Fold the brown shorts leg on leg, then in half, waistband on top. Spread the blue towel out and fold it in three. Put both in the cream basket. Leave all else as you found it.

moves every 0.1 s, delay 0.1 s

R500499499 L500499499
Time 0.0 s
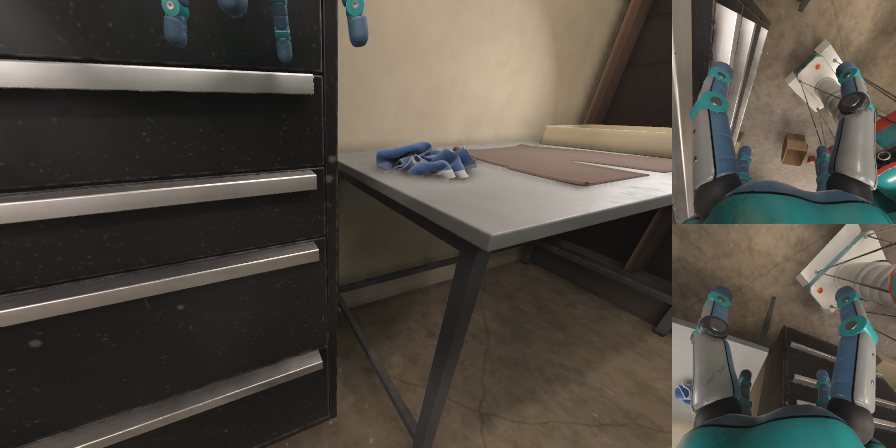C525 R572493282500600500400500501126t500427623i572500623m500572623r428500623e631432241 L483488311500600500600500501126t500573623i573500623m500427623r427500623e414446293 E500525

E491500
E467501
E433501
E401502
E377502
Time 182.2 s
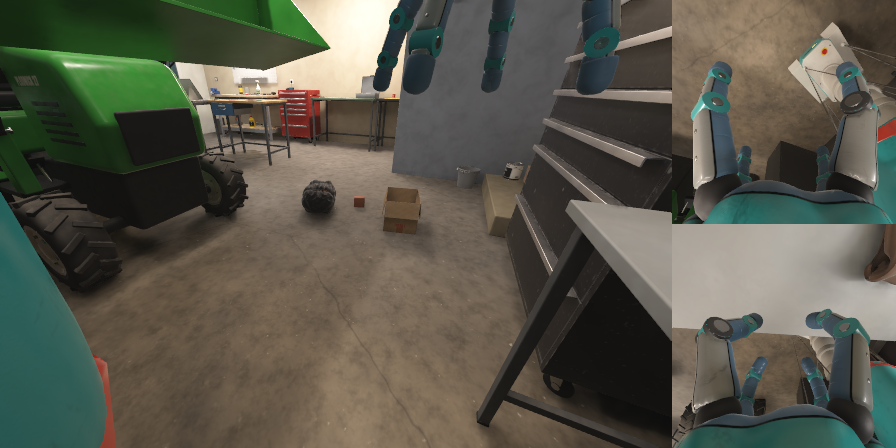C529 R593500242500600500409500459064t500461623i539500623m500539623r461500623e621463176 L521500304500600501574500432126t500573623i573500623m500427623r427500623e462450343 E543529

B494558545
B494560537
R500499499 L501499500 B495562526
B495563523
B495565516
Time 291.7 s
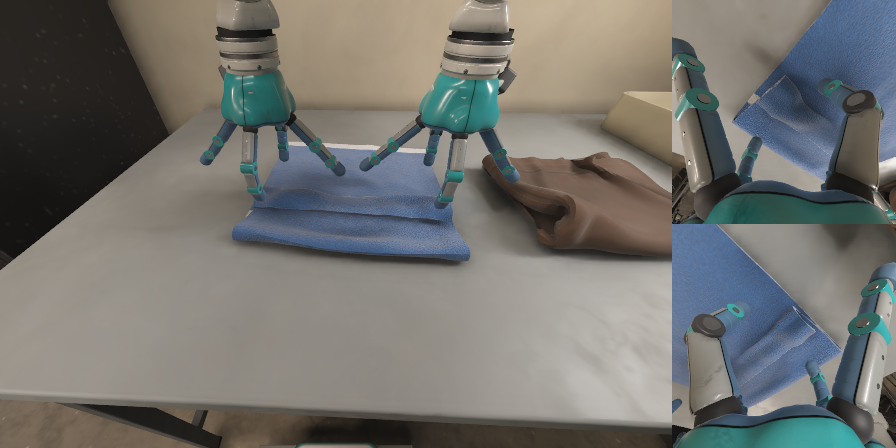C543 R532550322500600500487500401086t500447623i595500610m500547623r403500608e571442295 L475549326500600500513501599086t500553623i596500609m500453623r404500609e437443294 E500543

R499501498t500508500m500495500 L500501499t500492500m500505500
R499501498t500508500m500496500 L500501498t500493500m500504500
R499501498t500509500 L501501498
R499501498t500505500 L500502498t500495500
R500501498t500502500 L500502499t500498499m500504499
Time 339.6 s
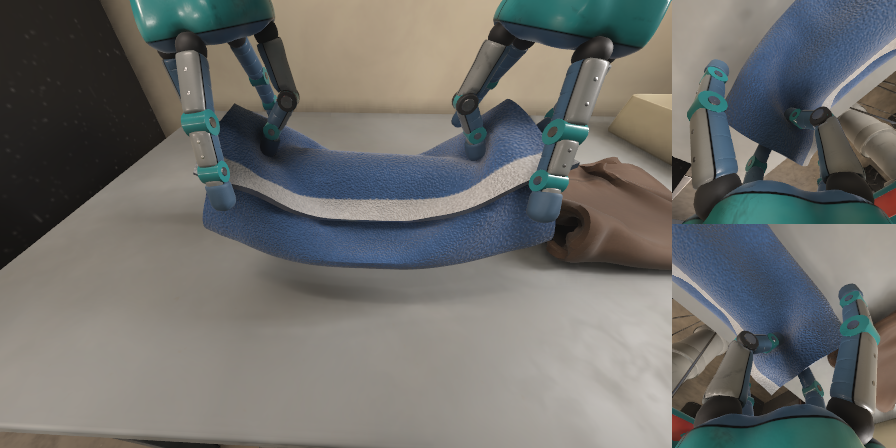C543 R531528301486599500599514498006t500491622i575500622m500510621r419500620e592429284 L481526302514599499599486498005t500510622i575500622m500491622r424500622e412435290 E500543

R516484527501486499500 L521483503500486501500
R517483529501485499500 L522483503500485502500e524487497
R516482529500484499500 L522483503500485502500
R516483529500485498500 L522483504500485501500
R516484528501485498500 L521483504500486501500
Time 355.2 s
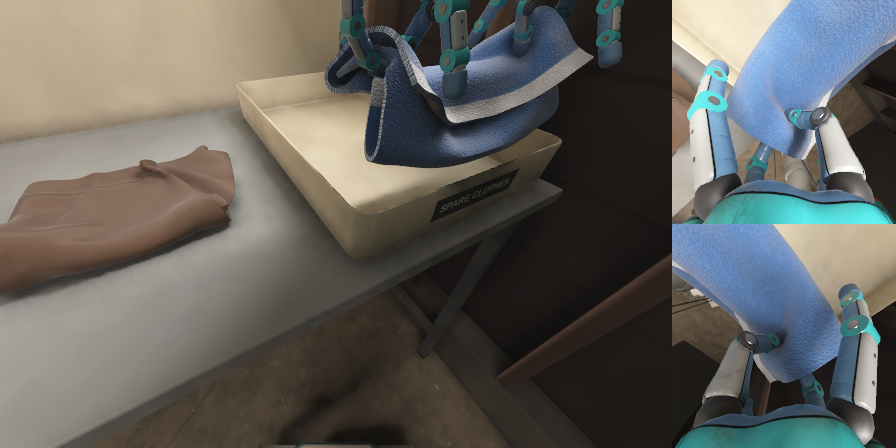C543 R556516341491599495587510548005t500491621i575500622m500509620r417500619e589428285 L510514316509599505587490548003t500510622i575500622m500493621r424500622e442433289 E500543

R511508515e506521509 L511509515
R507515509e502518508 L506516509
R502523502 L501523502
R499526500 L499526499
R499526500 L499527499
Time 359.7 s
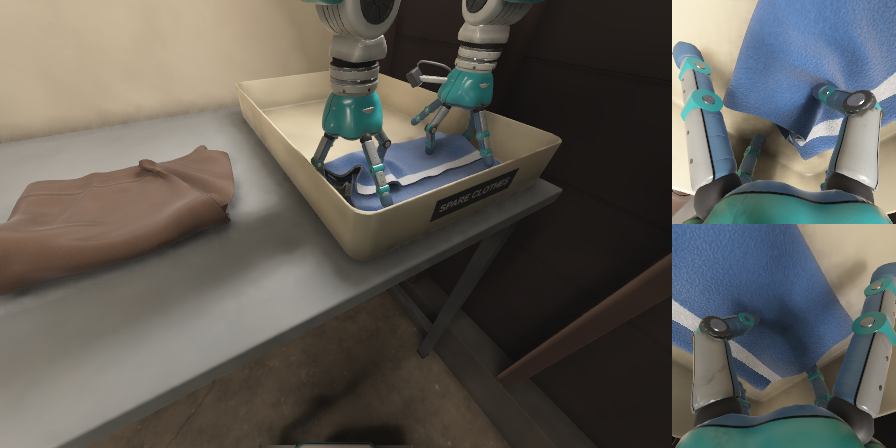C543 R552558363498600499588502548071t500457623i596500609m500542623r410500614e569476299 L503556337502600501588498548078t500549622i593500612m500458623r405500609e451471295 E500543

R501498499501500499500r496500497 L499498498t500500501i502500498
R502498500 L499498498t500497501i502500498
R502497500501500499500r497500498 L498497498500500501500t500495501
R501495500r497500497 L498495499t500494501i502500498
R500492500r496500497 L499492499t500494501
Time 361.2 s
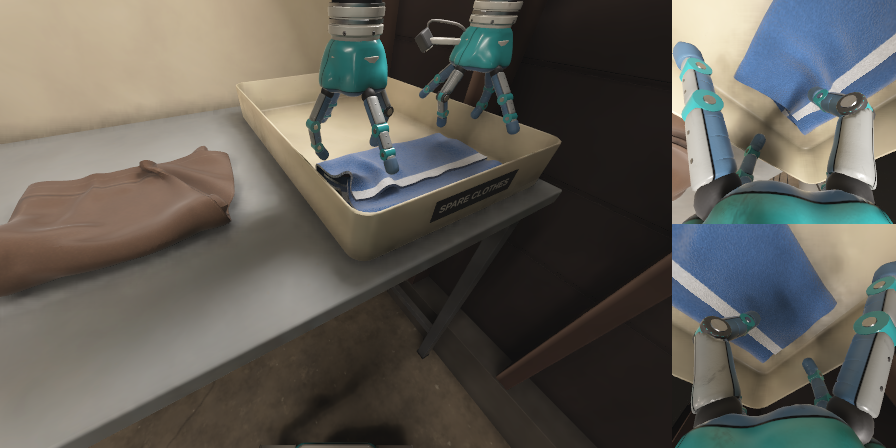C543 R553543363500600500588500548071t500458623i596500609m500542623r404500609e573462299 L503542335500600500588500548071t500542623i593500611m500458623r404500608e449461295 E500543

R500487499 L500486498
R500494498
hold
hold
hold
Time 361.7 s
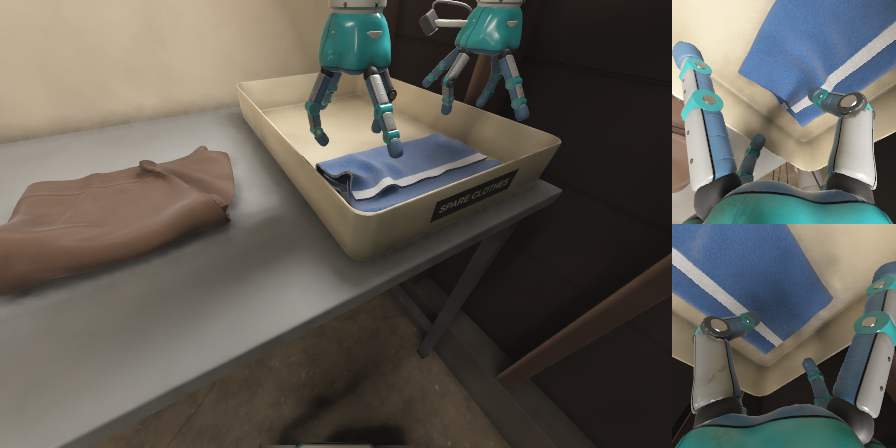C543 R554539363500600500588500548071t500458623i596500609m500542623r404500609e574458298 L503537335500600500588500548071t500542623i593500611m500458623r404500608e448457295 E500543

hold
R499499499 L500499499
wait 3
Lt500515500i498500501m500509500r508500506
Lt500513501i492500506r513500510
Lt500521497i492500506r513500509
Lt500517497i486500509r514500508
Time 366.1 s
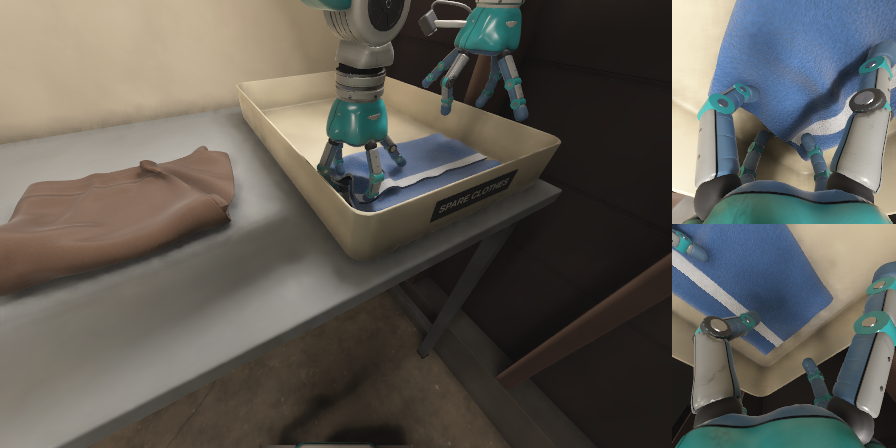C543 R553539363500600500588500548071t500458623i596500609m500542623r404500609e574458298 L504557334500600500588500548114t500594610i544500624m500466623r460500623e452472295 E500543

hold
hold
Lt500499501
Li505500500
hold
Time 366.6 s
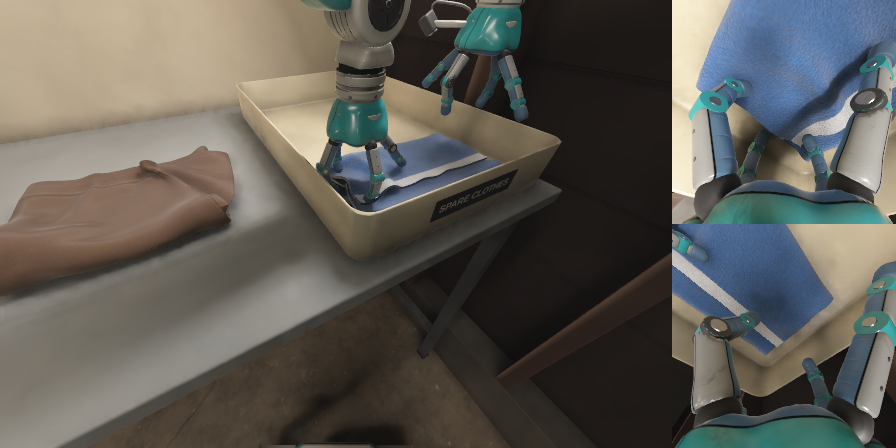C543 R553539363500600500588500548071t500458623i596500609m500542623r404500609e574458298 L504557334500600500588500548114t500594611i551500623m500466623r459500623e452472295 E500543

hold
Li508500500r494500501
hold
Li508500500
Li508500500
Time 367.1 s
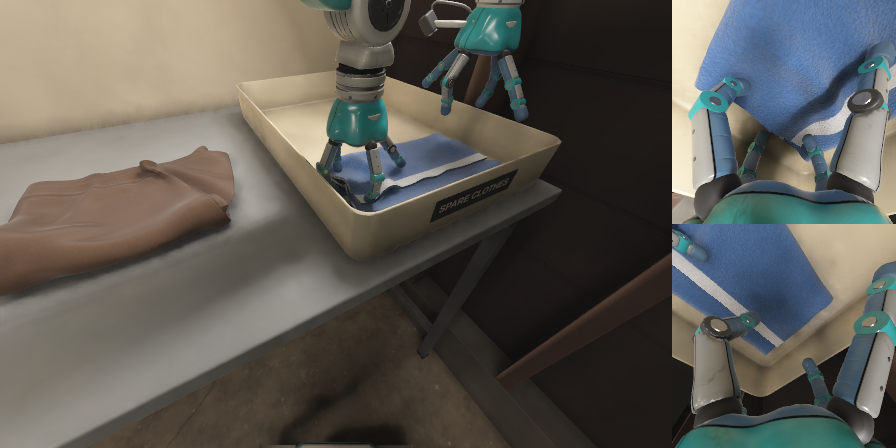C543 R553539363500600500588500548071t500458623i596500609m500542623r404500609e574458298 L504557334500600500588500548113t500593611i553500624m500466623r457500623e452472295 E500543

Li508500499r495500500
Li508500499
Li508500499
hold
hold
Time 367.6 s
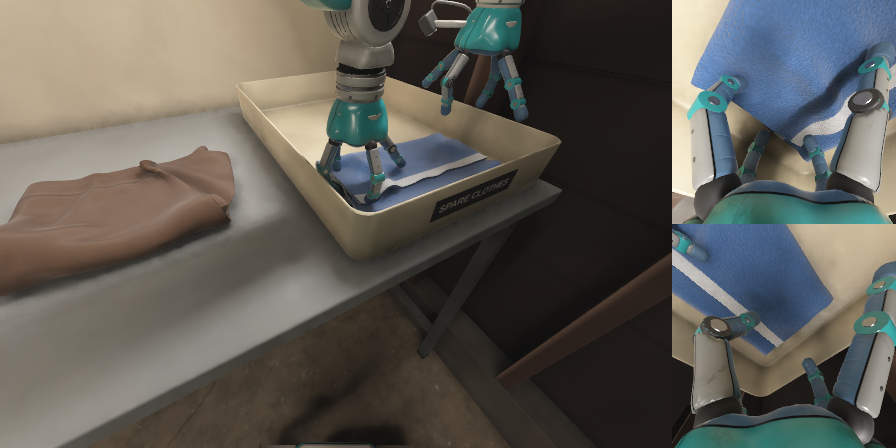C543 R553539363500600500588500548071t500458623i596500609m500542623r404500609e574458298 L504557334500600500588500548113t500593611i557500624m500466623r456500623e452472295 E500543

Li507500499
hold
Re505506501
Re509509500
Re510511500
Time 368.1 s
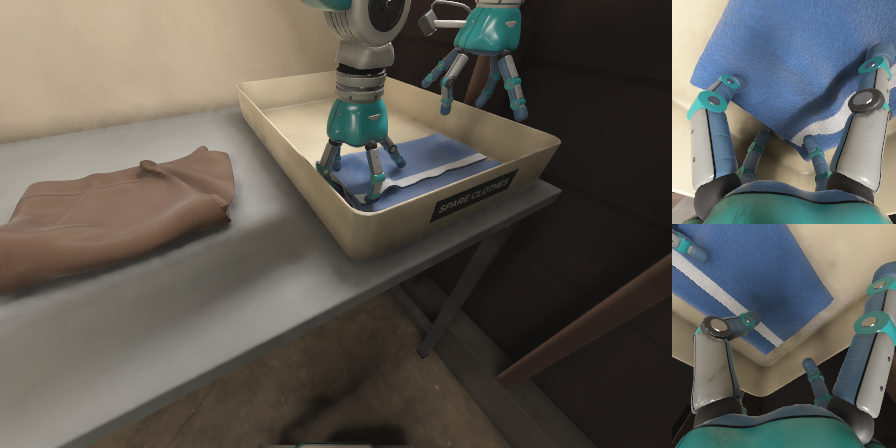C543 R553539362500600500588500548071t500458623i596500609m500542623r404500609e575459298 L505557334500600500588500548113t500593611i558500624m500466623r456500623e453472295 E500543

R499499499e509511500 Le501498499
Re508511500 Le503498499
Re507512499
R500498499e507512499 L499499499
R500494500e505507499 L499489499
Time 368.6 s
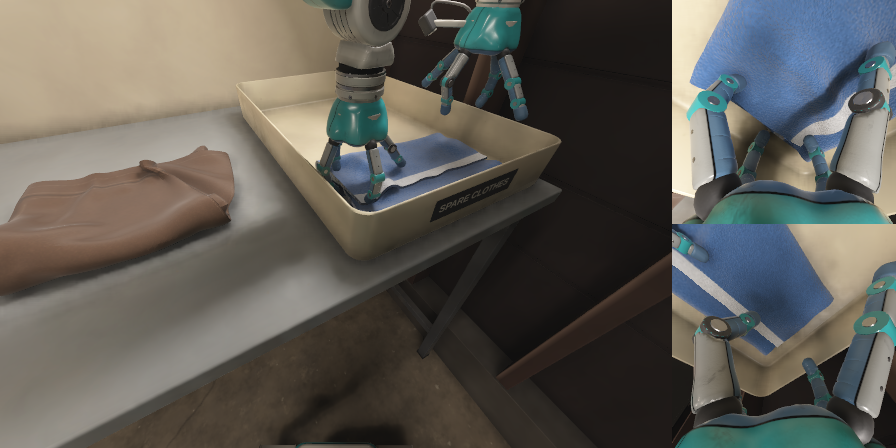C543 R553539362500600500588500548071t500458623i596500609m500542623r404500609e580465298 L504557334500600500588500548113t500593611i558500624m500466623r456500623e453471294 E500543

R500490499 L499476499
R500486499 L500468500i503500500
R500486498 L500467499
R500488499 L500467499t500499500
R500488500 L500467500
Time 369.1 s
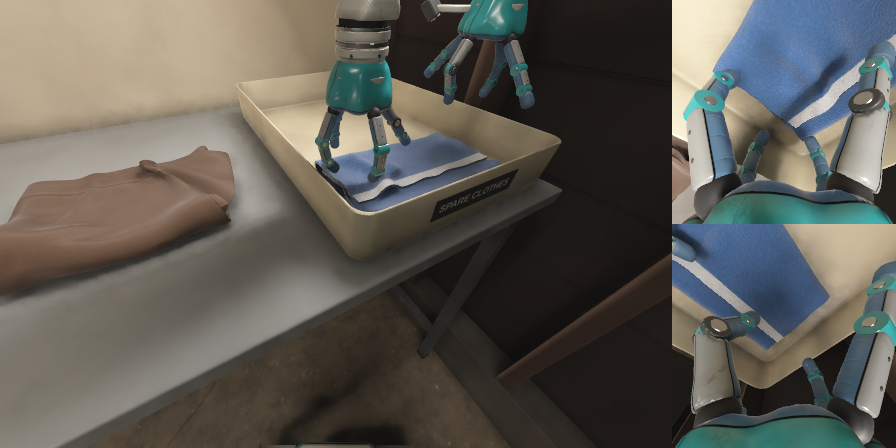C543 R554534362500600500588500548071t500458623i596500609m500542623r404500609e582465298 L504545334500600500588500548113t500593612i565500623m500466623r453500623e451462295 E500543

R500487499 L500467500
R498487497 L498469498t500499500
R484490489500501501500 L483478492501501499500
R468494479500502503500 L467489485502502498500
R460495474500502503500 L457494481502503498500
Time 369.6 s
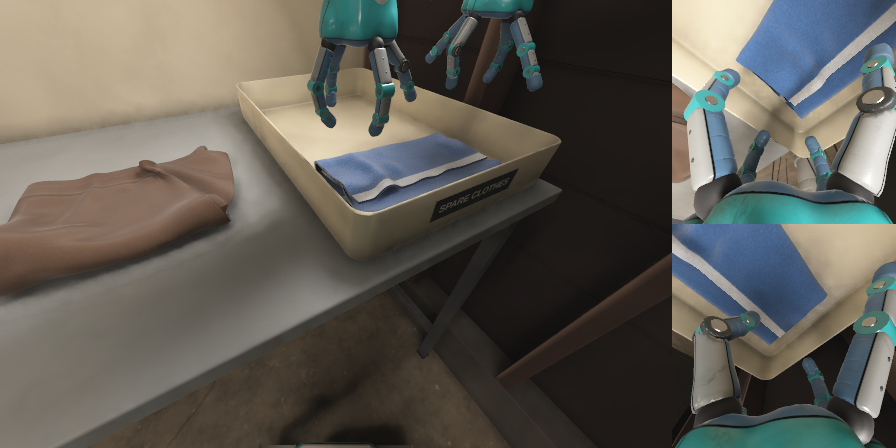C543 R551529361499600500588501547070t500458623i596500609m500542623r404500609e582461297 L501530333501600501588499547111t500591612i565500623m500466623r453500623e444450295 E500543

R460496473501502503500 L457495479502503498500
R461496473501503504500 L458495479502503498500
R460496474500503504500 L458494480502503498500
R460496474500502504500 L458495480502503498500e461481487
R460496473500502504500 L458495480502503498500
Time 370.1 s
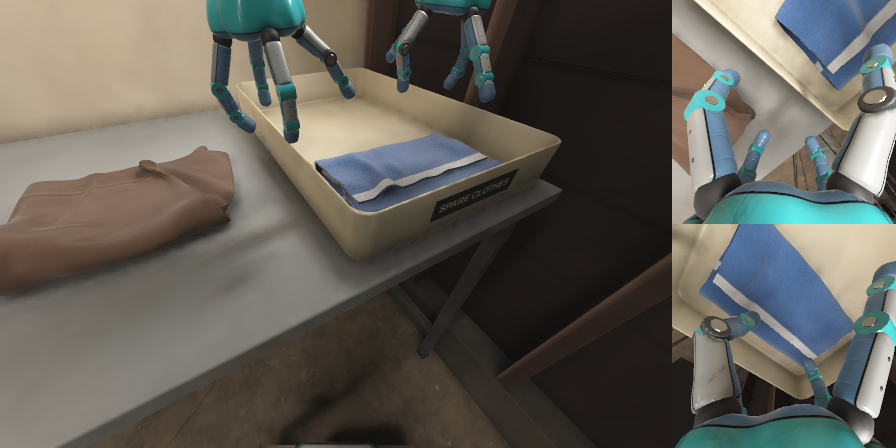C543 R528527347493600501590506543070t500458623i596500609m500542623r404500609e582457297 L478528322505600506590493542111t500591612i565500623m500466623r453500623e420437292 E500543

R460496473500503503500 L459494480502503498500
R460496474500503503500 L458494480502503498500
R460496474500502504500 L457495480502503498500
R461496474500502504500 L458495481502503498500
R461496474500503503500 L459494481503503498500e460495472
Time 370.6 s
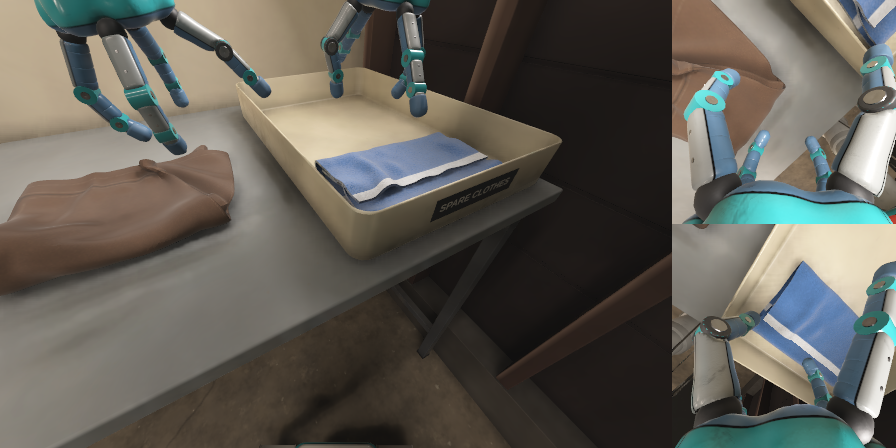C543 R506525333487599502592512539070t500458623i596500609m500542623r404500609e574454298 L455525312510599510592487536111t500591612i565500623m500466623r453500623e397430281 E500543

R460496473500503503500 L459494480503503498500e457501468
R460496473501502504500 L459495480502503498500e452511463
R461497474500502504500 L458495480502503498500e454514458
R460496474500503503500 L458495481502503498500e456518453
R460496474500503503500 L458494481502503498500e460519448
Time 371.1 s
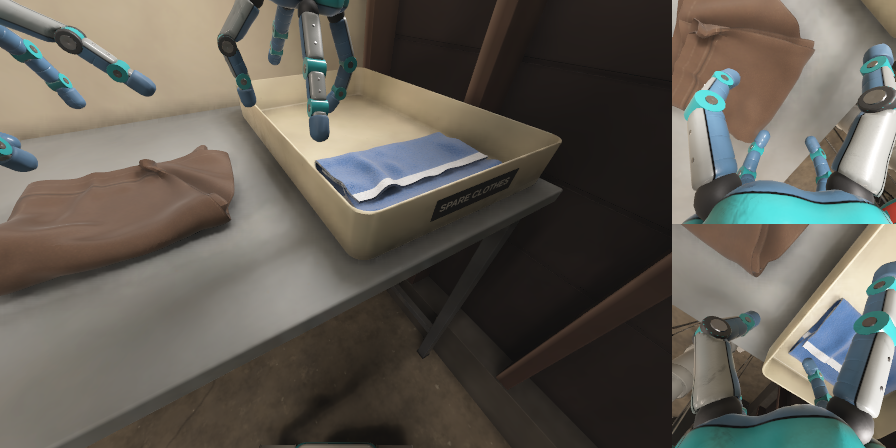C543 R484524319480598503592517534070t500458623i596500609m500542623r404500609e561452297 L432523302515598514594481530111t500591612i565500623m500466623r453500623e372432261 E500543

R460496474501502504500 L457495481503503498500
R463496475501502504500 L461495482503502498500
R476497483500502502500 L475496488501501499500
L491498495
hold
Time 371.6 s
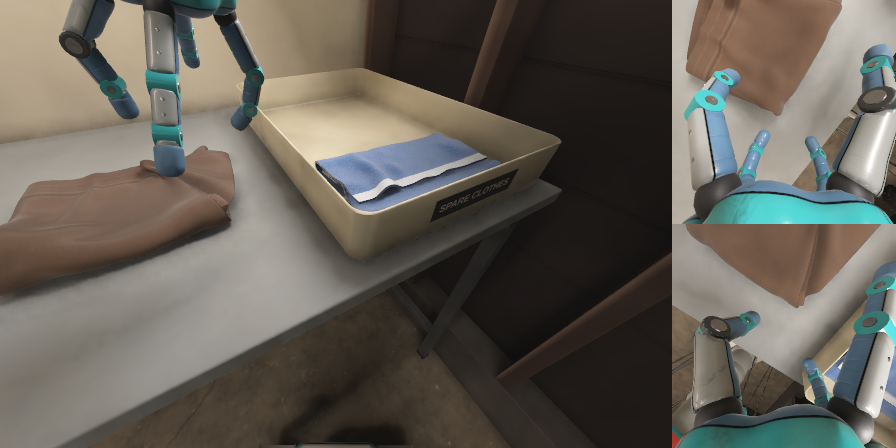C543 R464522307475597505593522530070t500458623i596500609m500542623r404500609e547452295 L412521293519596518594477525111t500591612i565500623m500466623r453500623e356442234 E500543

hold
hold
hold
B500500497
B500500487
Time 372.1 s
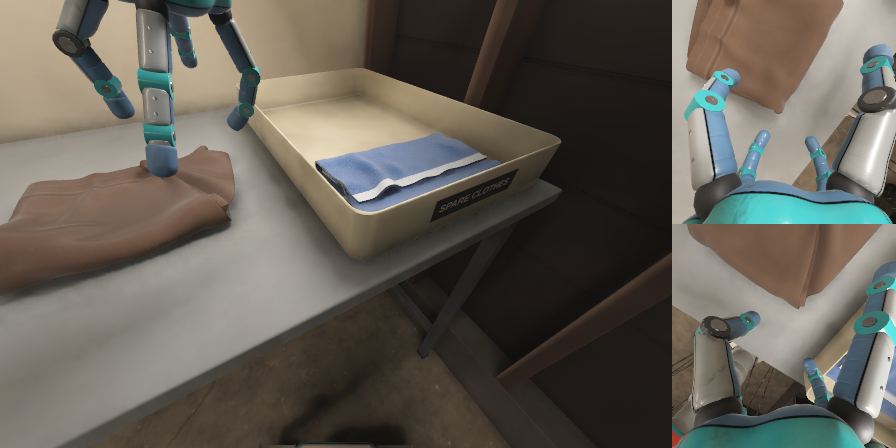C543 R464522307475597505593522530070t500458623i596500609m500542623r404500609e546452295 L411521293519597517594477525111t500591612i565500623m500466623r453500623e356442234 E500543

B500500471
L501498500 B500499455
R501499500 B500498444
L501499501500501500500 B500497436
B500496431
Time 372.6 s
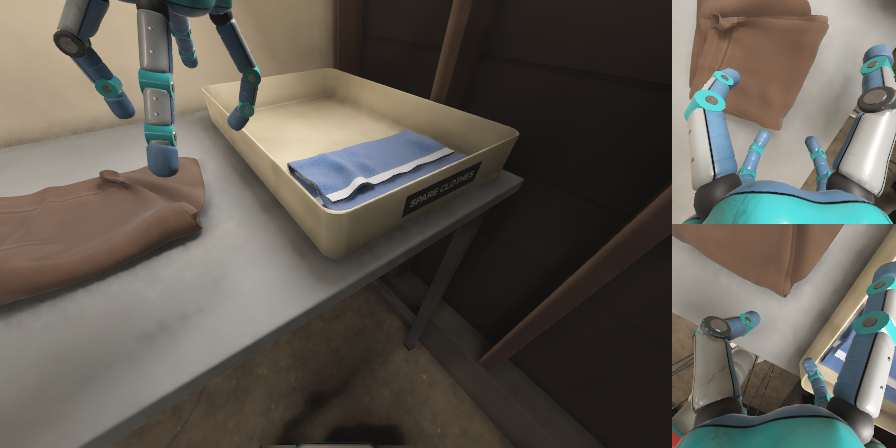C543 R464522307475597505593522530070t500458623i596500609m500542623r404500609e546452295 L412521293519597518594477525111t500591612i565500623m500466623r453500623e356442234 E500543

L500499500 B500493432
R501499500 B500491436
B500489444
B500487455
L500499499 B500485471
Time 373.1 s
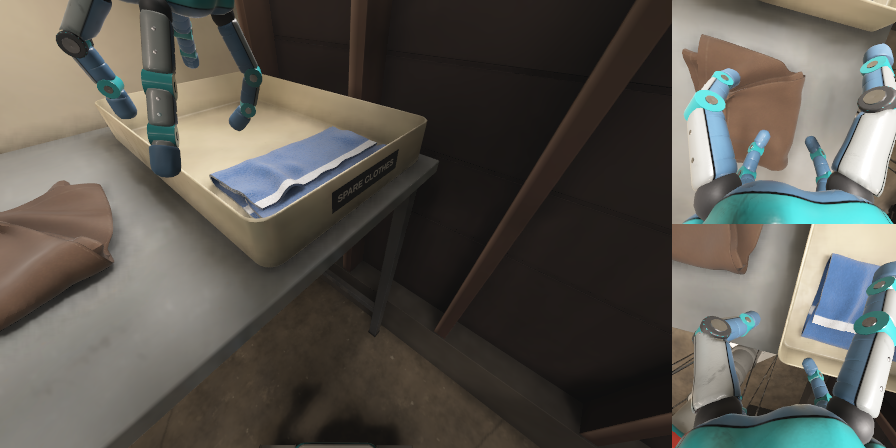C543 R465523307475597505593522530070t500458623i596500609m500542623r404500609e547452295 L412521293519597517594477524111t500591612i565500623m500466623r453500623e356442235 E500543

B500484486
R498499498 L499499498 B500483501
R499498497 B502482515
B505483531
R500499501 L500499500500499500500 B508483551
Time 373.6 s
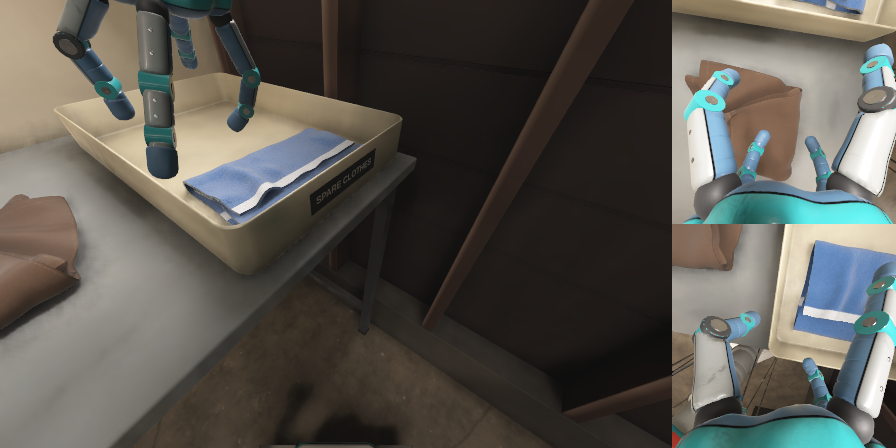C543 R464523306475597505593522530070t500458623i596500609m500542623r404500609e546452295 L412521293519597518594477524111t500591612i565500623m500466623r453500623e356442234 E500543

L499499499 B510484567
R498499499 B511486579
L499499499 B513488587
L499499499 B514491590
B515493595
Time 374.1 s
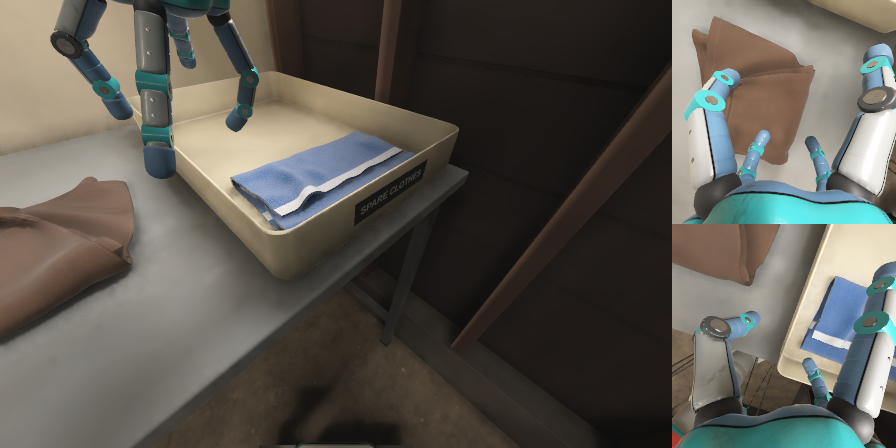C543 R464523306475597505593522530070t500458623i596500609m500542623r404500609e546452295 L411521292519597518594477525111t500591612i565500623m500466623r453500623e356442234 E500543

R499499499500499500500 B516495593
B516498585
B516501577
B514502567
R501499500 B512504552
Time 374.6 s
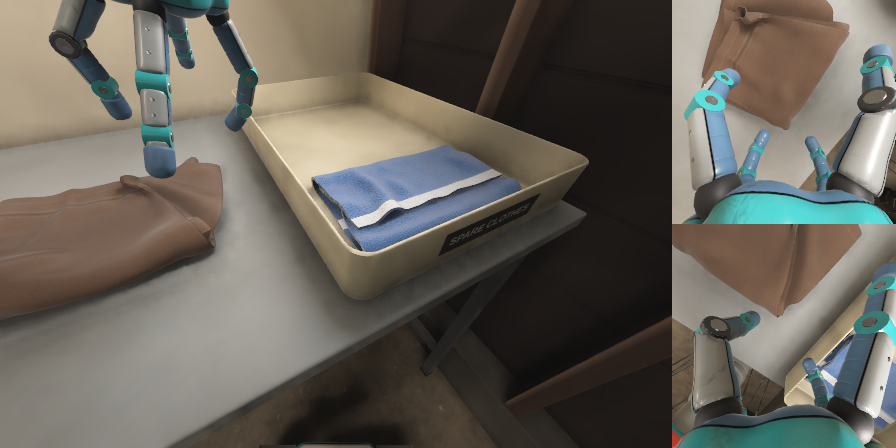C543 R464523306475597505593522530070t500458623i596500609m500542623r404500609e546452295 L411521292519597518594477525111t500591612i565500623m500466623r453500623e356442233 E500543

B509506535
L500499501 B506508519
R501499500500501500500 L501499501
hold
hold
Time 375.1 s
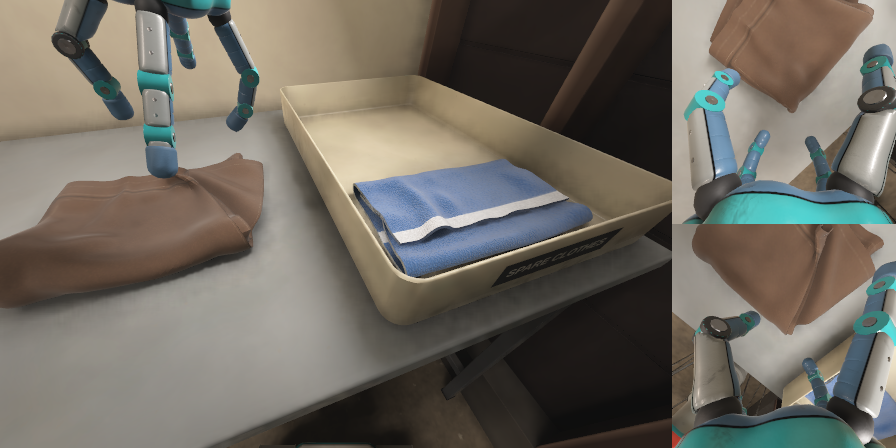C543 R464523307475597504593522530070t500458623i596500609m500542623r404500609e546452294 L411521292519597517594477525111t500591612i565500623m500466623r453500623e356442233 E500543

hold
hold
hold
hold
hold
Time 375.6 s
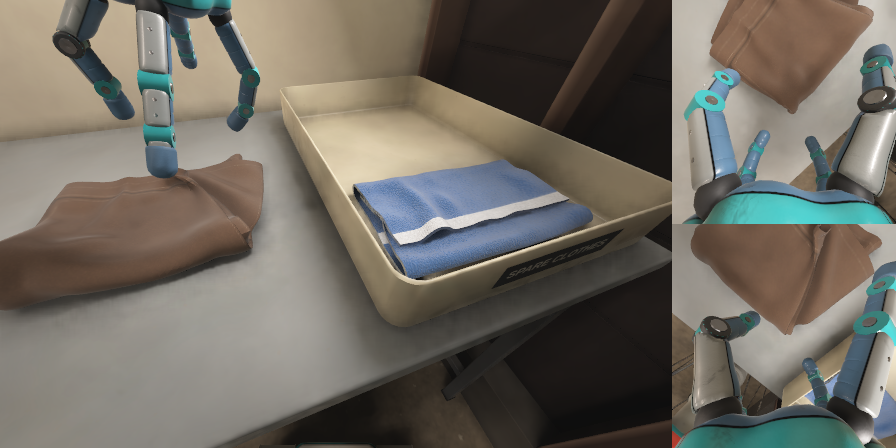C543 R464523307475597505593522530070t500458623i596500609m500542623r404500609e546452295 L411521293519597518594477525111t500591612i565500623m500466623r453500623e356442234 E500543

hold
hold
R500507500t500501500m500498500 L500507499t500484509i528500488m500495500r470500497 B500500500
R500516501500499500500t500505500i498500502m500492499r502500501 L501516499500499500500t500465512i532500485r451500485
R499521502499498499500t500502500i499500500m500496500r501500500 L501520500499499500500t500468509
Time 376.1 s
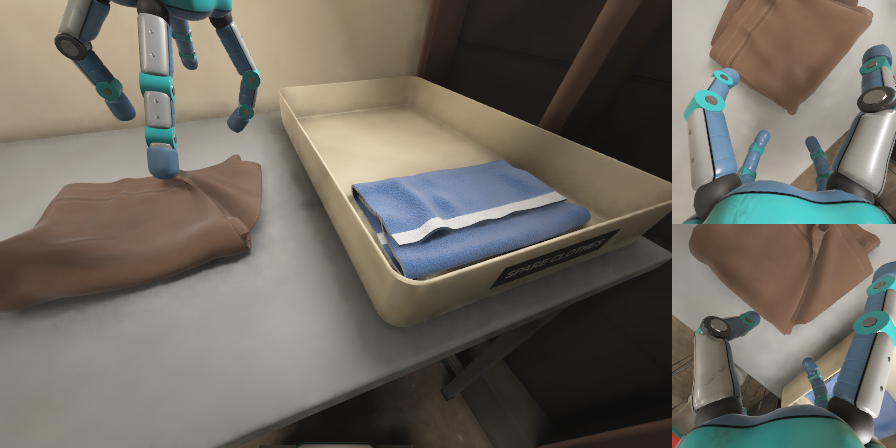C543 R464524307475597505593522530070t500458623i596500609m500542623r404500609e546453295 L411522293519597518594477525109t500588614i570500622m500466623r447500624e356442235 E500543

R499519500t500499500i500500499m500501500r499500499 L501519497499499500500t500477503i511500492
R499518498501499500500t500498500r498500499 L501518495500498500500t500487500
R499519501500498500500i502500498r499500500 L501519498t500492500
R499520502i502500498 L501519500500499500500
R499519501500499499500i502500498r501500500 L500519499499499500500t500495500
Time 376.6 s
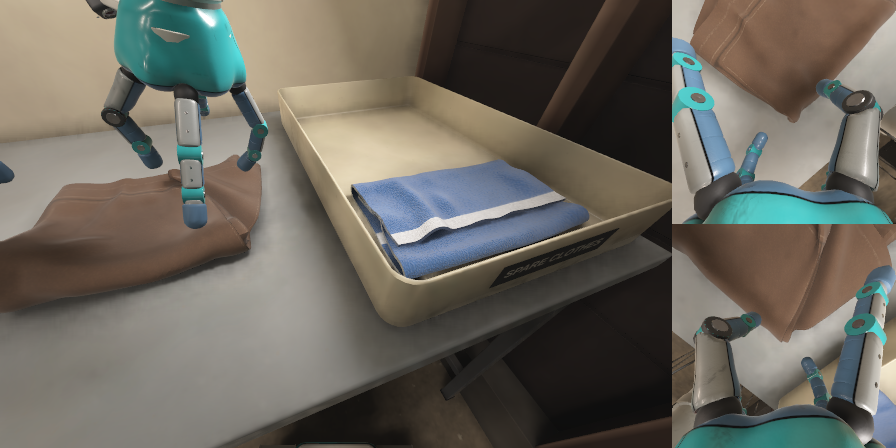C543 R464536307476597503592522532067t500459623i593500611m500540623r403500608e544460296 L412534292518597517593477528076t500551623i596500609m500462623r404500609e357444241 E500543

R500518500 L500519498499499500500t500492500e500511511
R500518500500499499500i502500498 L501519498t500490500e499514510
R499518500i504500496r497500497 L501518499500499500500t500495500i499500501m500510498r501500501
R500517500r497500497 L500516499t500498500i501500500m500500499r499500500
R500517499 L500516499t500498500m500499500
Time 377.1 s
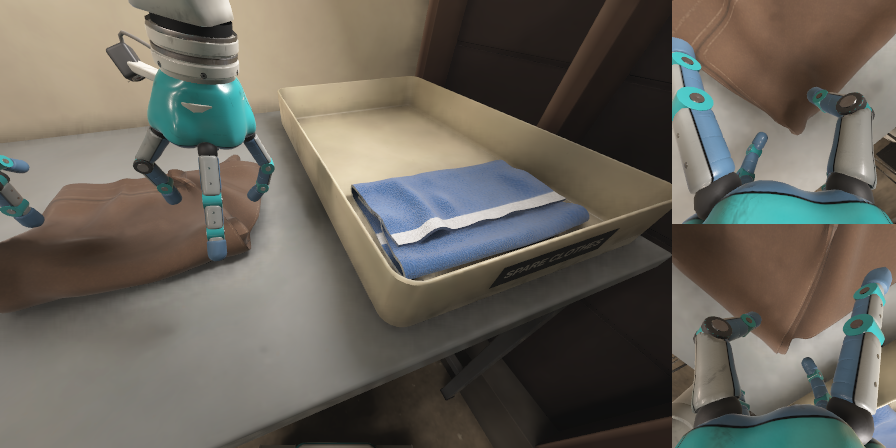C543 R463547308478597502592520534068t500459623i592500612m500541623r407500611e541467295 L412546292518597516593478530064t500541623i596500608m500463623r404500608e358449248 E500543

R500516500r497500497 L500517499
R500516500 L500517499t500498500
R500516499 L500515499
R500513499 L500512499m500499500
R500509499 L500509499
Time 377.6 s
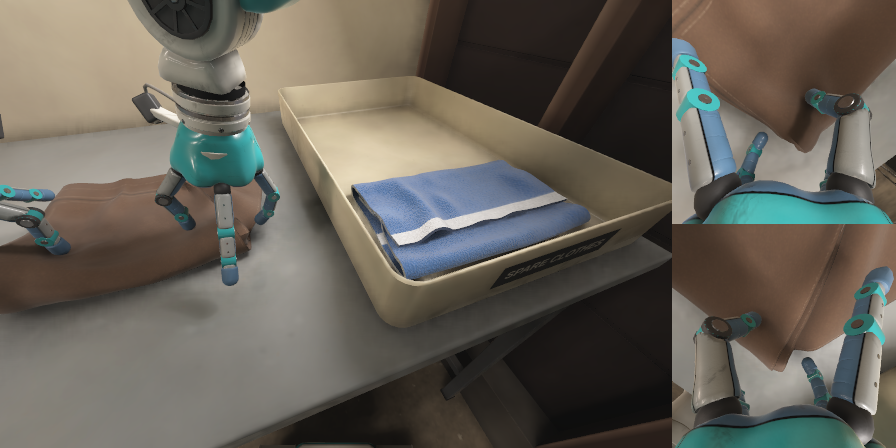C543 R463557308478597502592520534068t500459623i592500612m500541623r407500611e539474294 L412555292518597516593478530063t500539623i595500609m500463623r405500609e359454253 E500543

R501504499 L501505500
hold
R501499500
hold
hold
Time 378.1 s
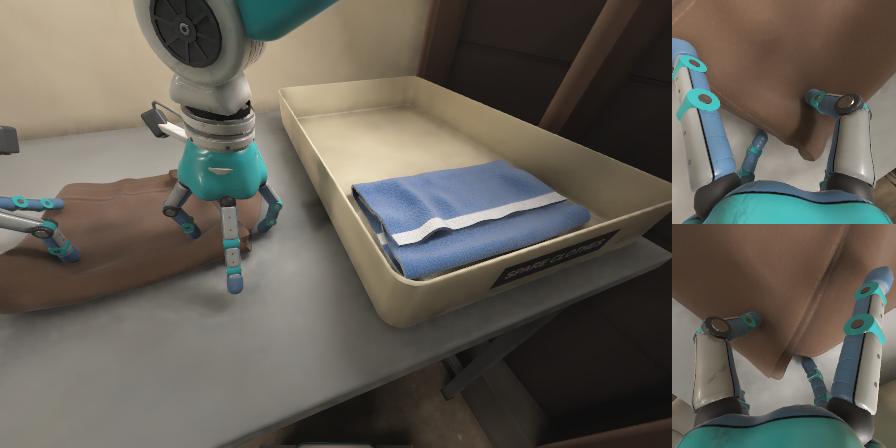C543 R464560308478597503592520534068t500459623i592500612m500541623r407500611e539476294 L413558292518597516593478530063t500539623i595500609m500462623r405500609e359456255 E500543

hold
hold
hold
hold
R499501500501500499500 L500501500500500502500
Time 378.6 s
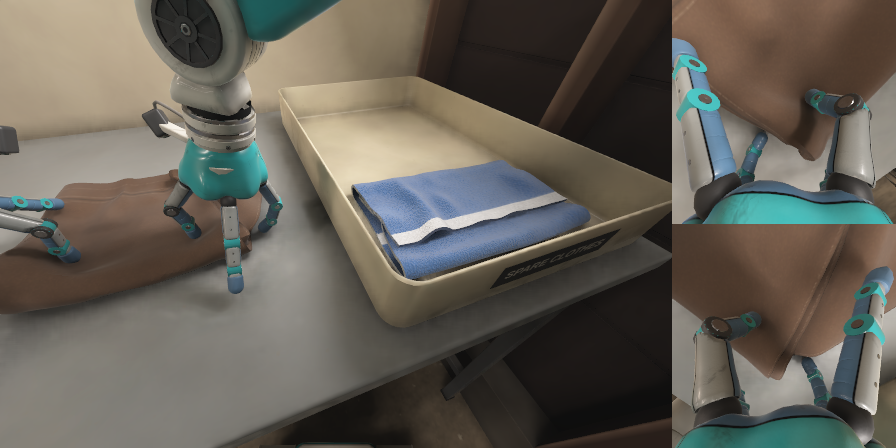C543 R464560308478597503592520534068t500459623i592500612m500541623r407500611e539476294 L412558292518597516593478530063t500539623i595500609m500462623r405500609e359456255 E500543

R499503500501500498500 L500503500499500503500
hold
L500500499
hold
hold
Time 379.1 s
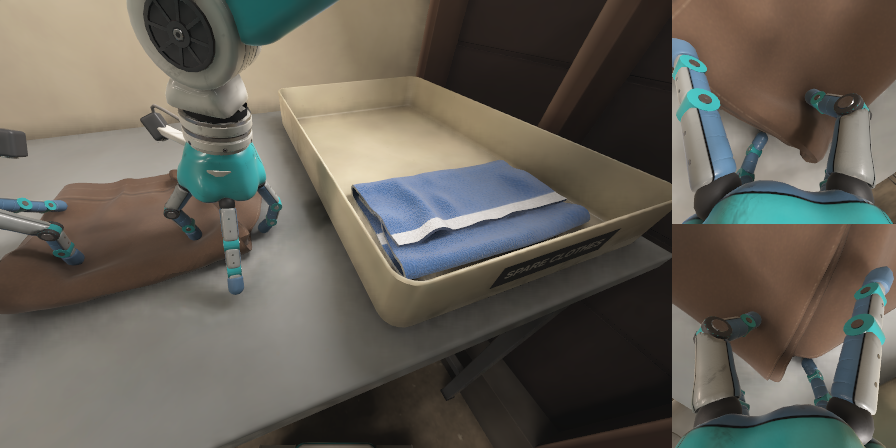C543 R463560308480598503592518534068t500459623i592500612m500540623r407500611e538476293 L412559292515598516593481530063t500539623i595500609m500462623r405500609e360457256 E500543

hold
R499501499500500500500t500505500m500495500r497500497 L501500500500500501500t500495500i501500499m500504500r499500499
R498501499 L502501500
R497501499t500505500 L503501501t500495500m500504500
R497500498t500505500m500496501 L503500501500500498500t500495500m500504501
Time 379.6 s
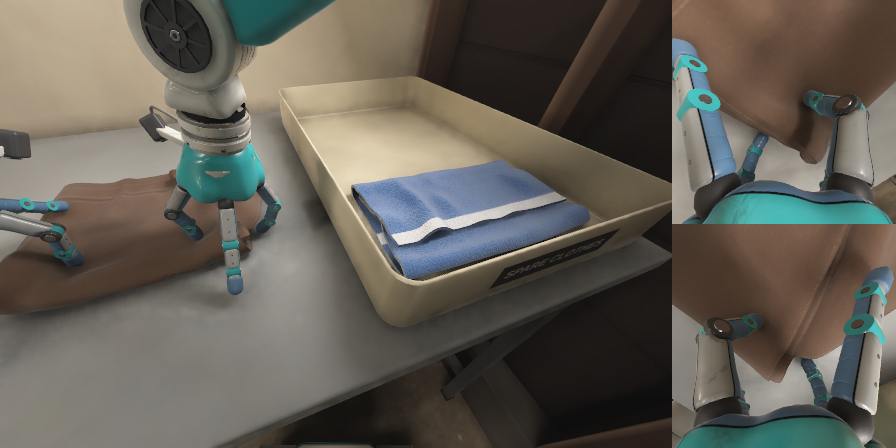C543 R463561308480598504592518534062t500463623i592500612m500538623r407500612e537476293 L413559292514598515594482530058t500535623i595500610m500465623r405500610e360457257 E500543

R497500498499500502500t500505500m500496501 L503500501501500497500t500495500m500504501
R496500498499500503500t500505500m500496501 L503500501501500497500t500495500m500504501
R496500498499500503500t500505500m500496500 L504500501501500497500t500495500m500504501
R497501498499500503500t500505500m500495500 L503500501502500497500t500495500m500504500
R497501498499500503500t500505500m500495500 L503500501502500496500t500495500m500504500
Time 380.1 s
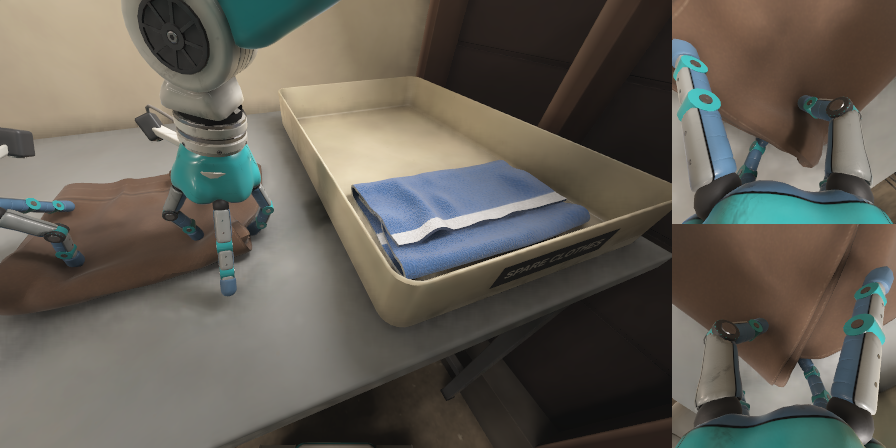C543 R461561308477597503592520534050t500469623i592500612m500533623r408500612e537477293 L415559293518597516593478530044t500528623i595500610m500471623r405500610e360458257 E500543

R496500498499499503500t500505500 L503500501501501495500t500495500m500504500
R496500498499499504500t500505500m500496501 L503500501502501495500t500495500m500504501
R497500498498500505500t500505500m500496501 L503500501502500495500t500495500
R497500498498500505500t500505500m500496501 L503500501502500494500t500494500m500503501
R497500498498499505500t500505500m500496500 L503500501502501494500t500494500m500504501
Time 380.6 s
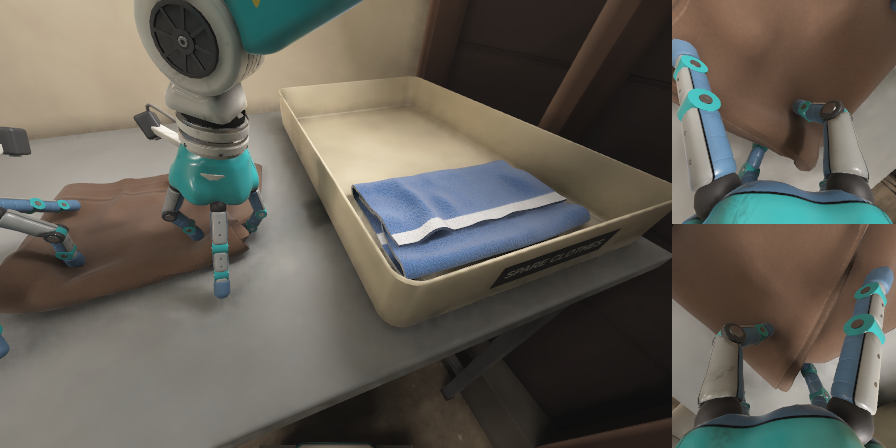C543 R460561307471596501590527534036t500477623i592500612m500526623r408500612e539479294 L416560293525595519591470528031t500521623i595500610m500477623r405500610e359458255 E500543

R497500498498499506500t500505500m500496500 L503501501502501495500t500494500m500504501
R497500498498499506500t500505500m500496500 L504501501t500494499m500504500e501500503
R497500499498500504500t500505500m500496501 Lt500494499m500504500
R497501499499500502500t500505500m500496501 Lt500494499m500504500
Rt500505500m500496501 Lt500494500
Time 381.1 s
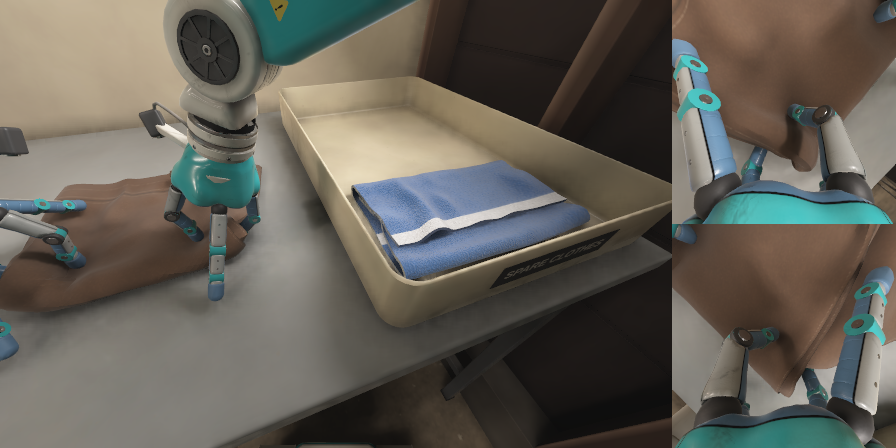C543 R458561307463593497587536534023t500484623i592500612m500520623r408500612e542482294 L418560294531593521589464527019t500514624i595500610m500482623r405500610e359458255 E500543

Rt500505500m500496501 Lt500494500m500504501
R499500499t500506499m500495500 Lt500493499m500499500
Rt500506499m500495500 Lt500493497m500506498
Rt500507499m500494500 Lt500483490i499500501m500521489r501500501
Rt500503499m500498499 Lt500476482i497500503m500532478r503500503
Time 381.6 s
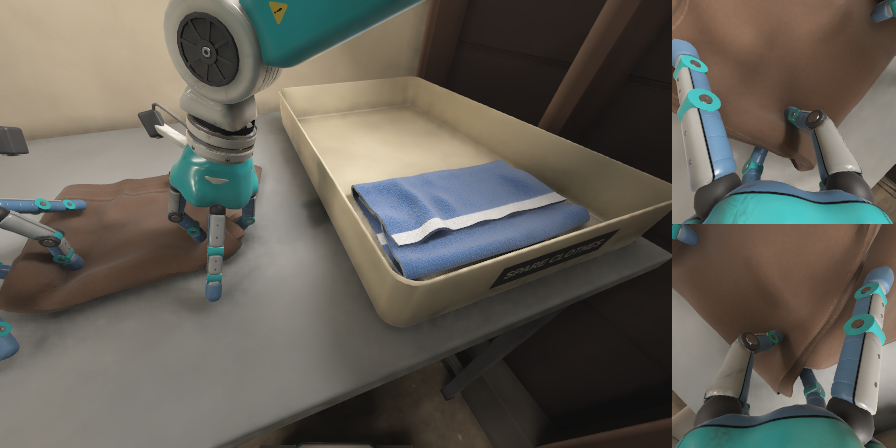C543 R457561307462593497587537534013t500489624i592500612m500515624r408500612e542482294 L418560294532593521589464527013t500509625i595500610m500483623r405500610e359458255 E500543

Rt500512493i503500498m500483491r498500498 Lt500475481i494500505m500534474r506500505
Rt500522485i500500499m500471480r500500499 Lt500477482i493500505m500531476r507500505
Rt500527480i497500502m500464472r503500502 Li494500505r506500505
Ri495500504r504500503 Li495500503r505500503
Ri495500504m500468474r503500502 Li495500503r505500503
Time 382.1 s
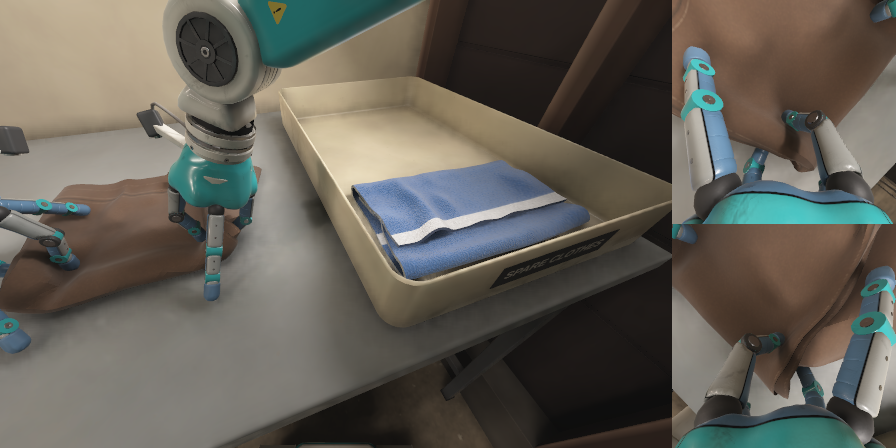C543 R457561306462592497586537534006t500492623i592500612m500511622r411500614e542482294 L418560294532592521589463527005t500506622i588500615m500488621r412500615e359458255 E500543

Ri494500504r501500501 Li495500503r505500503
Ri494500504 Li495500503r505500503
Ri494500504r499500500 Li495500503r505500503
R501500500i494500503 L499500500
R501495501i495500503 L499495501
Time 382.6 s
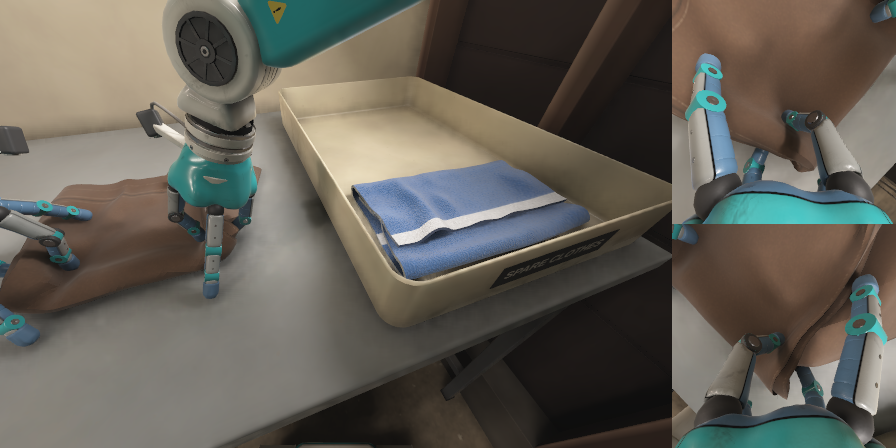C543 R457561306462592497586537534005t500492623i584500618m500511622r415500617e542482294 L418560294532592521589463527005t500506622i581500620m500488621r419500620e359458255 E500543

R501488502i496500502r501500501 L498489502499500501500
R500483503501500498500i496500502r502500501 L498483503499500502500
R499479503501500497500t500521486m500475482 L499478504500499502500
R498476503t500515491i496500502m500483490r502500501 L498476504500499502500
R498474504501501498500t500513493m500485492r503500501 L498475504500500502500
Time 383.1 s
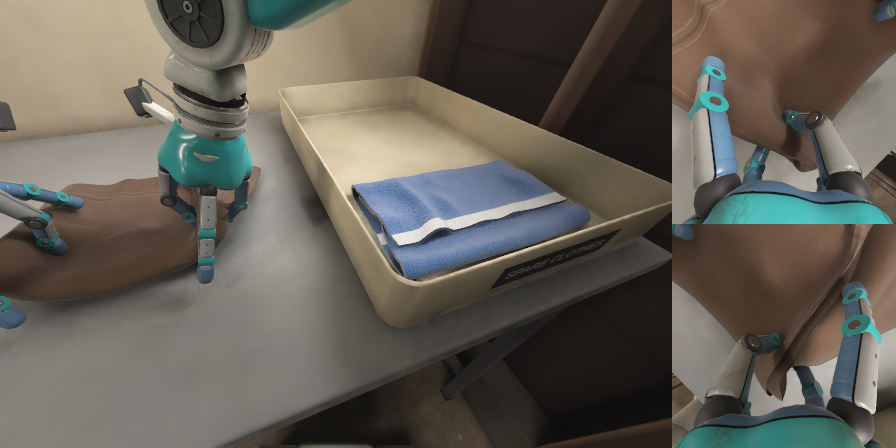C543 R457555307464593497587535534005t500492623i578500621m500510622r417500619e542478294 L418553295530593520590465527004t500506622i579500621m500489621r421500621e359454253 E500543

R499474504t500514492r503500502 L499474504499500502500
R499474503501500498500i499500500m500484491r503500502 L499474504499500502500
R499476503501500498500r503500501 L499475504500500502500
R499478504501500498500r501500500 L499477503500500502500
R499481503 L499480502499500502500
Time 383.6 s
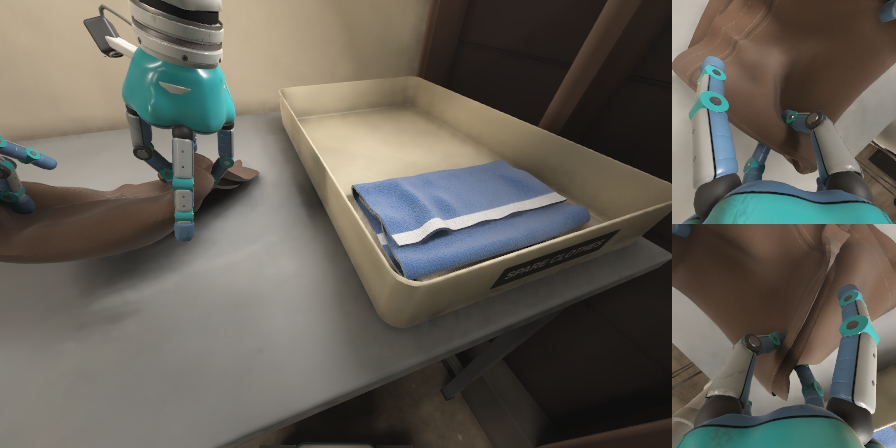C543 R456541310467594499589531534006t500491624i574500622m500511622r421500621e541469295 L417540298527594519591469528004t500506622i579500621m500489621r421500621e358448248 E500543

R499484502500500499500r502500501 L499484502
R500490501 L499491501500500501500
L499496500
hold
hold
